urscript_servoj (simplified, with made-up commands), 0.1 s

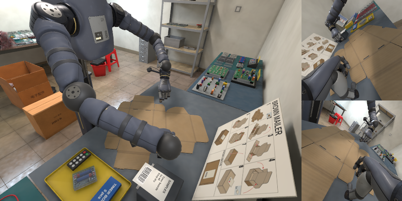R joints 51 31 -48 41 98 -91 -110, 554 -270 39, -4 14 -99, -28 95 14, 29, tips 16 17 107, 16 77 107, 6 44 74, -10 40 66, -21 39 60. L joints 52 43 -85 100 77 -32 -26, 457 61 40, 4 -13 -99, -28 95 -14, 28, tips 16 -17 106, 16 -77 107, 6 -44 74, -10 -40 66, -21 -39 60. Torso joints 767. Base. Camera 630 -657 557, -26 77 -58, 94 35 5
right: servoj([0.8963, 0.5421, -0.8363, 0.7081, 1.7110, -1.5964, -1.9133])
right: rq_move(179)
right: set_thumb([0.016, 0.017, 0.107])
right: set_index([0.016, 0.077, 0.107])
right: set_middle([0.006, 0.044, 0.074])
right: set_ring([-0.010, 0.040, 0.066])
right: set_little([-0.021, 0.039, 0.060])
left: servoj([0.9014, 0.7578, -1.4793, 1.7470, 1.3382, -0.5512, -0.4485])
left: rq_move(181)
left: set_thumb([0.016, -0.017, 0.106])
left: set_index([0.016, -0.077, 0.107])
left: set_middle([0.006, -0.044, 0.074])
left: set_ring([-0.010, -0.040, 0.066])
left: set_little([-0.021, -0.039, 0.060])
set_torso([0.767])
set_base([0.000, 0.000, 0.0000])

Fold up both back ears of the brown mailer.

right: servoj([0.8941, 0.5460, -0.8369, 0.7188, 1.7086, -1.5927, -1.9093])
right: rq_move(180)
right: set_thumb([0.016, 0.016, 0.107])
right: set_middle([0.006, 0.044, 0.075])
left: servoj([0.9012, 0.7576, -1.4792, 1.7463, 1.3397, -0.5513, -0.4498])
set_base([0.000, 0.000, 0.0002])
